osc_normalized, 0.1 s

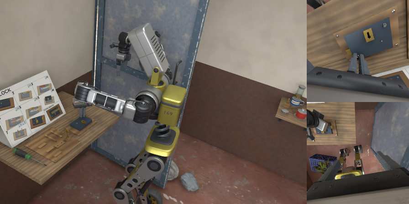R 304 -181 1152, 0 0 -100, 0 -100 0, 110. L 473 0 869, 0 0 -100, 73 69 0, 7. Base. Camera -237 1425 2005, 16 -83 -53, -95 -27 14

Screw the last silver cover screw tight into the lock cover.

[0.000, 0.000, 0.000, 0.000, 0.000, 0.000, -1.00, 0.000, 0.000, 0.000, 0.000, 0.000, -0.353, 1.00, 0.000, 0.000, 0.000]
